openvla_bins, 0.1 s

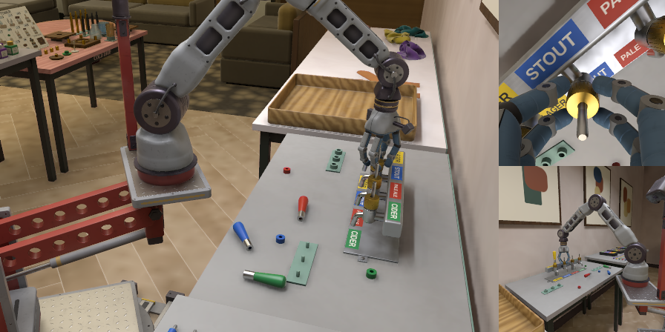R 344 -12 1324, -1 90 45, -82 25 -52, 21, tips 19 -18 147, 18 18 146, -18 18 147, -18 -18 146. Base. Camera 700, 2 -89 -45

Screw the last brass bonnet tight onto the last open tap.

127 126 127 128 128 128 89 128 125 129 128 128 128 128 128 129 128 128 129 128 128 128
